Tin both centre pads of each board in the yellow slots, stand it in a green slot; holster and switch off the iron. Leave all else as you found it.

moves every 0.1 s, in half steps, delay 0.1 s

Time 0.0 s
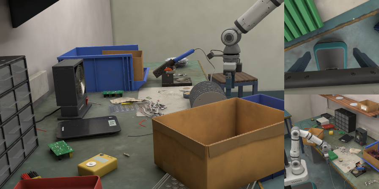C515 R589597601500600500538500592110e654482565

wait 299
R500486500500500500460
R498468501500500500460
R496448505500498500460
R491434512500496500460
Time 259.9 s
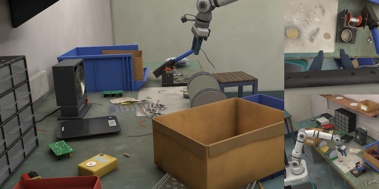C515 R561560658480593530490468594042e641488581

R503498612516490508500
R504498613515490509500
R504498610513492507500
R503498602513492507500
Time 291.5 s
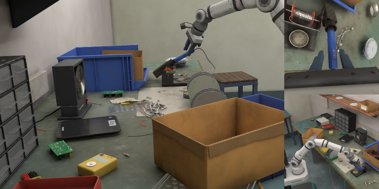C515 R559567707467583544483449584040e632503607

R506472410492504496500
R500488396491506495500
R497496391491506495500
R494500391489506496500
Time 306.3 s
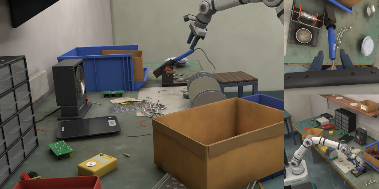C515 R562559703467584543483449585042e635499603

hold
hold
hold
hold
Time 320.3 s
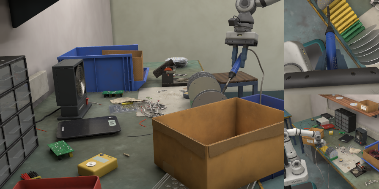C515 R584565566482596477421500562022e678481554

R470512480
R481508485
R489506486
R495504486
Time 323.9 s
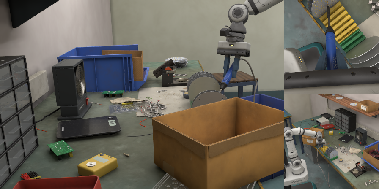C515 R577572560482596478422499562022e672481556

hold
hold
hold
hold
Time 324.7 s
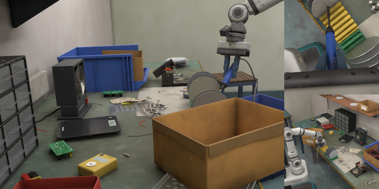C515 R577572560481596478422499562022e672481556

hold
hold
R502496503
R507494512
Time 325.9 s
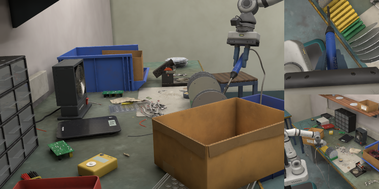C515 R590563569481595477421500562022e684482551

R512492506
R504496502
hold
hold
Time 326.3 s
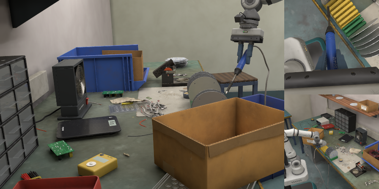C515 R593561570482596477421500562022e687483549

hold
hold
hold
hold
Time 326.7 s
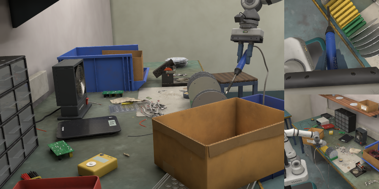C515 R593561570482596477421500562022e687482549

hold
hold
hold
hold
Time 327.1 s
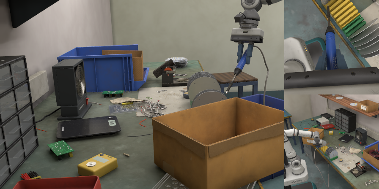C515 R593561570482596477421500562022e687482549

hold
hold
hold
hold
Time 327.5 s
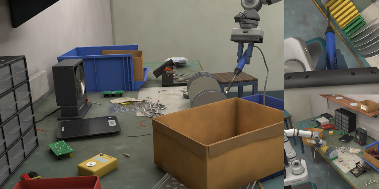C515 R593561570482596477421500562022e687482549

hold
R505494516
R510490533500502500500
R518484552
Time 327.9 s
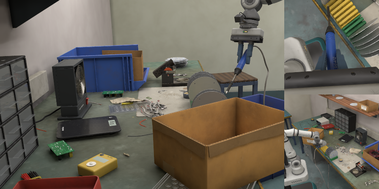C515 R593561571482596477421500562022e687482549

R523478568503502500500
R528474585504504499500
R529474594504504499500
R529476599503504500500
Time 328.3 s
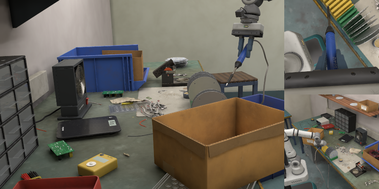C515 R599556588481596479423499564022e682482546

R524478600504506502500
R521482600507506502500
R520486598507506502500
R517488598506508501500
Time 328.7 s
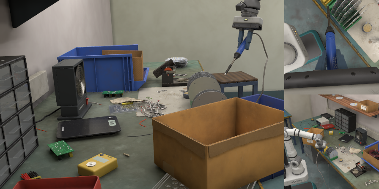C515 R603552606478596482425496566022e676481548

R516490599506508501500
R513492599508510501500
R511492595510510503500
R508492592508510504500
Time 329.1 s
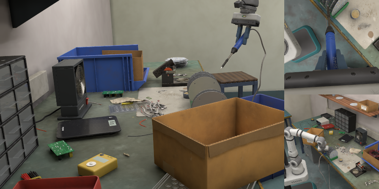C515 R607550627476596487429492570022e669481557

R505494592508512504500
R501496590510512503500
R498498585511514504500
R495500582512516506500
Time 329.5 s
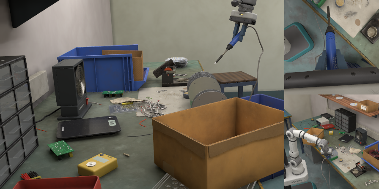C515 R608548647473596494436486575022e664481567

R493500579512516506500
R487502575512516506500
R483504573512516506500
R482506572512518506500
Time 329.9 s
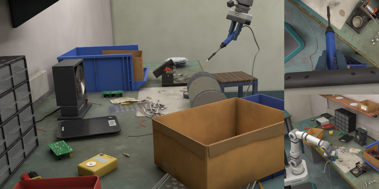C515 R606549666468595507447476581022e660483578

R481506570514518505500
R480508569515518506500
R479508567513518507500
R477510568513518507500
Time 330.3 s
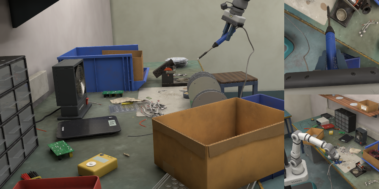C515 R601551681466592521459466585022e657486585

R475512570512518506500
R474512568514518505500
R473512566514518505500
R469514562512518506500
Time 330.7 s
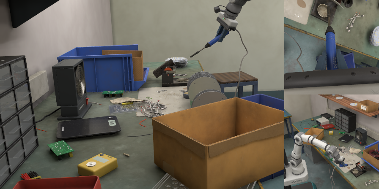C515 R596553696466588534473457586022e653489593

R466516557512516506500
R463520544508510504500
R462522527505506504500
R467522516
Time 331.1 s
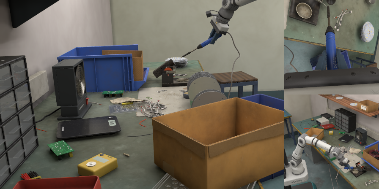C515 R589557707467584543483450585022e647493600

R472516506
R484510502
hold
hold
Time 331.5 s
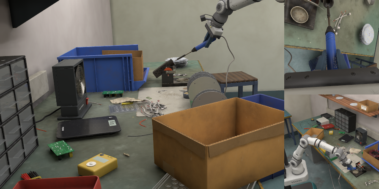C515 R584561709467584544484449585022e645495602

hold
hold
hold
hold
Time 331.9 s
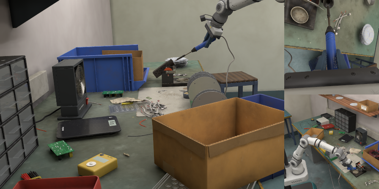C515 R584561709467584544483449585022e645495602

hold
hold
hold
hold
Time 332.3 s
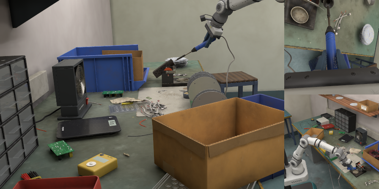C515 R584561709467584544483449585022e645495602

hold
R488506501
R474514502
R458522505
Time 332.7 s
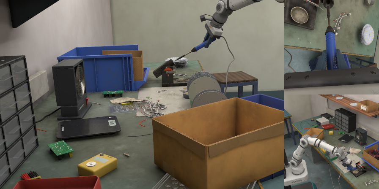C515 R582562709467584544483449585022e644496603

R449526506
R443528508
R441530508
R442530507
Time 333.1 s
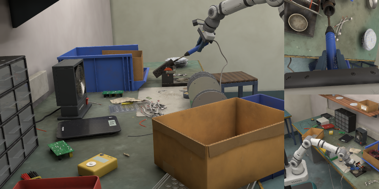C515 R573567710467584544483449585022e639499606

R444528506
R451524505
R462518504
R477512503
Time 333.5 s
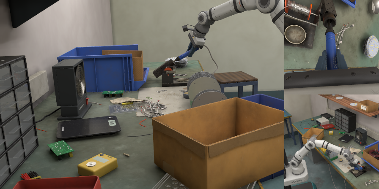C515 R561573711467584544483449585022e631506611

R483508501
R486506501
R488504501
R494502502
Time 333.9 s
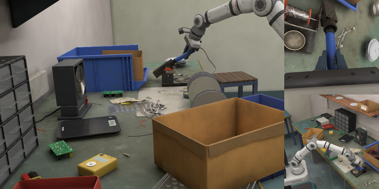C515 R556576712467584544483449585022e628509612

R498502501500500500518
hold
R502500499
hold
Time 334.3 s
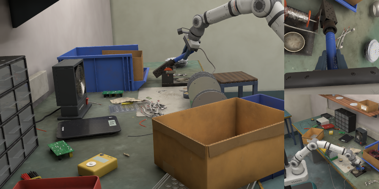C515 R555576712467584544483449585022e628509613

hold
hold
hold
hold
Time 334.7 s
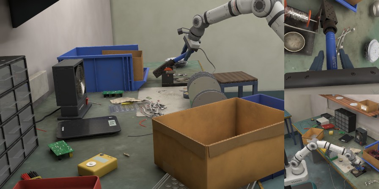C515 R555576712467584544483449585040e628509613

hold
hold
hold
hold
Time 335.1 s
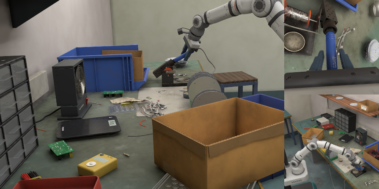C515 R555576712467584544483449585040e628509613

hold
hold
hold
R505486494
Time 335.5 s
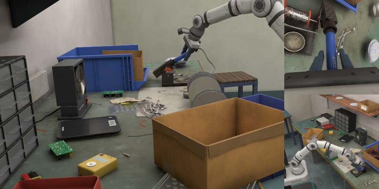C515 R555576712467584544483449585040e628509613

R512470483
R521450471
R523438462500502500479
R522442443499502498500
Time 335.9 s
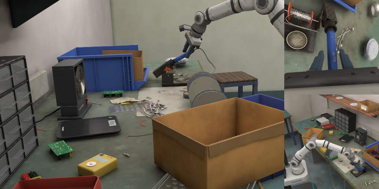C515 R558570709467584544483449585040e631505609

R516454422496502498500
R505472405492504496500
R499488394491506495500
R496498390489506493500
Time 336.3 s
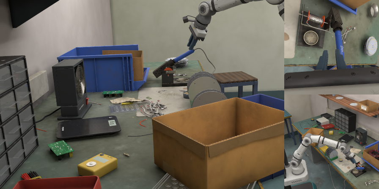C515 R561560693469585542485452586019e636495597

R494500388488508494500
R494500388489508496500
R494500388489506496500
R496500390488506494500
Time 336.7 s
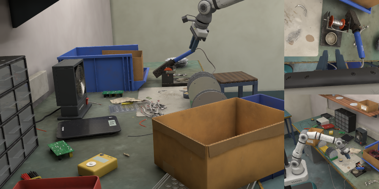C515 R560560666475589537488459591019e641488581

R496500390488506494500
R494500388489506493500
R494498388489506493500
R494500388489506496500
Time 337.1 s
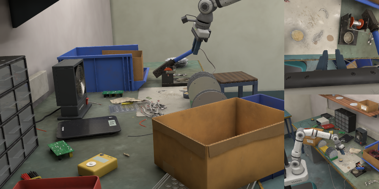C515 R559560645480593532491466594019e644485574

R494500388489506496500
R494498388488506494500
R494500388488506494500
R494500388488506494500
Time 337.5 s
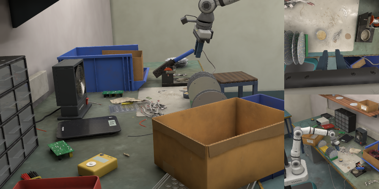C515 R558560621485595526494473596019e648484567

R493500386489506496500
R492500388489508496500
R494498388488508494500
R494498388488506494500
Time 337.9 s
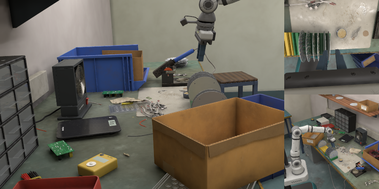C515 R556560594490598519499481598019e650483561

R493500386488506494500
R493500386488506494500
R492500388489506496500
R493502386489506496500
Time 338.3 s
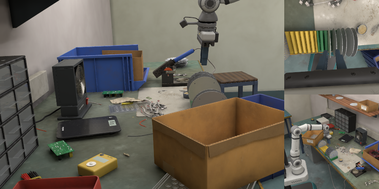C515 R555560570495599511503489599019e649483557

R493506386489506496500
R492512388489506496500
R491518391492504496500
R493524402492504496500
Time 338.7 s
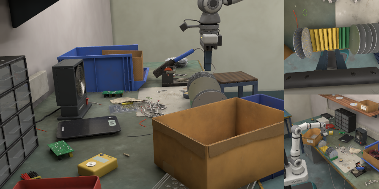C515 R554561549498600506507494600019e646484554

R492526418493502498500
R494522439494502499500
R495514461
R498506481
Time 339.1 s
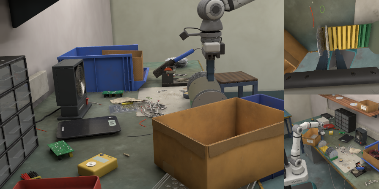C515 R553566531500600502509498600019e641485550

hold
hold
hold
hold
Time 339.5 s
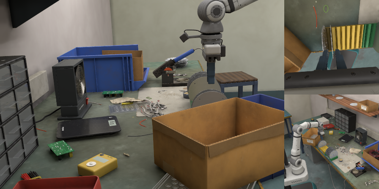C515 R552567528500600501509499600019e640485549

hold
hold
hold
R500500500
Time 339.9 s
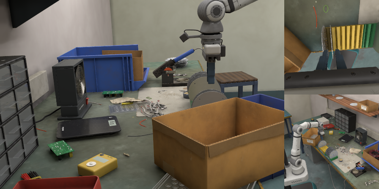C515 R552567529500600501509499600019e640485549

hold
hold
hold
hold
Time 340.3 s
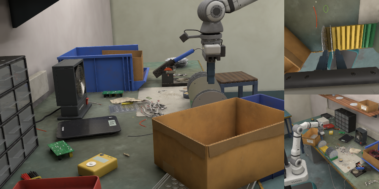C515 R552567529500600501509499600019e640485549

hold
R500514503
R498530504
R498536504
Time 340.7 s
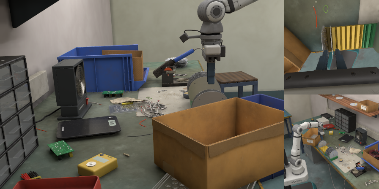C515 R552569529500600501509499600019e639486549

R500532503
R500530500
R499528498500500500493
R500520497
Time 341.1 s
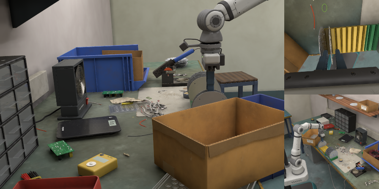C515 R552575529500600501509499600019e637486549

R500510497
R500504497
hold
hold
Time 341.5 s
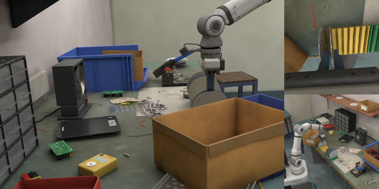C515 R552579529500600501509499600012e636487548

R500498500500500500488
hold
hold
hold
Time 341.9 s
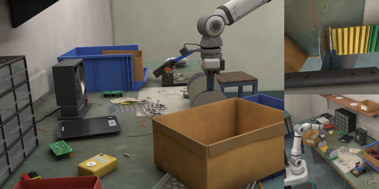C515 R552578529500600501509499600001e636487548

hold
hold
hold
hold
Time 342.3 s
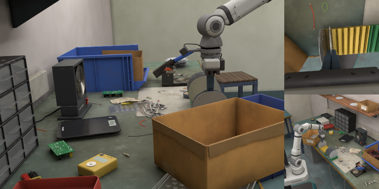C515 R552579529500600501509499600001e636487548

hold
R500484500
R500466500
R501448502
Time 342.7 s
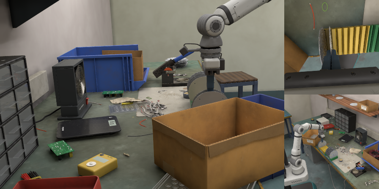C515 R552577529500600501509499600001e637487548

R501444507
R502454532
R506472561
R509488587
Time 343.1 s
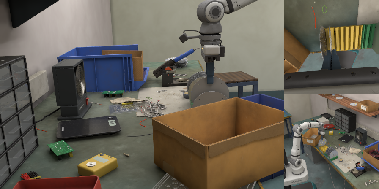C515 R552566533500600501509499600001e641485551

R508496602
R509498609
R510498608
R510498598
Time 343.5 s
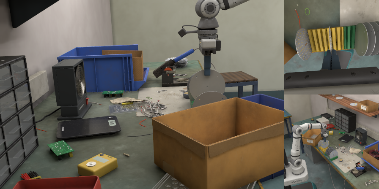C515 R554565555500600501509499600001e645484557

R509502584
R506512556
R502518529
R500514510
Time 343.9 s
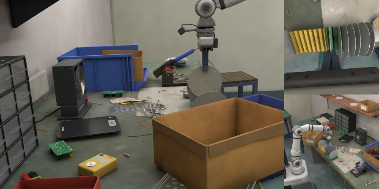C515 R556566570500600501509499600001e645484559

hold
hold
hold
hold
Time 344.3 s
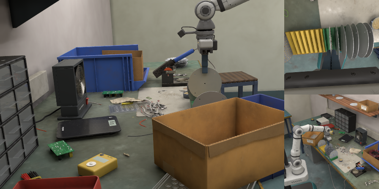C515 R556568571500600501509499600001e645484559

hold
hold
hold
hold
